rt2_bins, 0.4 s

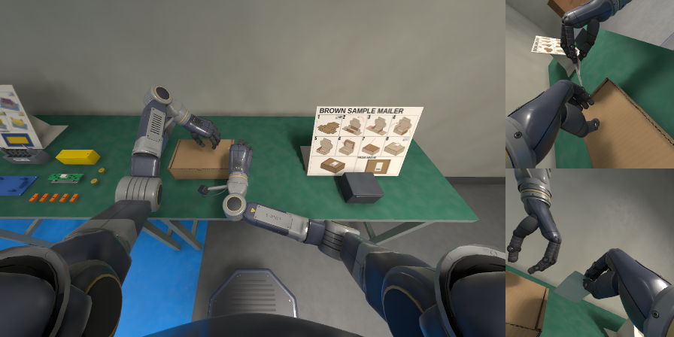R 549 54 188, 87 -3 -50, 50 -6 87, 0, tips 15 41 123, 21 51 126, 4 52 125, -13 48 121, -28 49 110. L 606 185 150, 15 -2 -99, 14 99 0, 30, tips 15 -25 124, 21 -70 125, 4 -69 125, -12 -70 122, -27 -72 109. Base. Head 0 53. Camera 108 2 646, 61 0 -80, 0 -100 0

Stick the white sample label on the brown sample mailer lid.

0 128 128 128 128 128 128 255 128 128 128 128 128 128 128 128 128 128 128 128 128 128 128 128 128 128 128 128 128 176 128 128 128 128 128 128 128 128 128 128 128 128 128 128 128 162 199 127 128 128
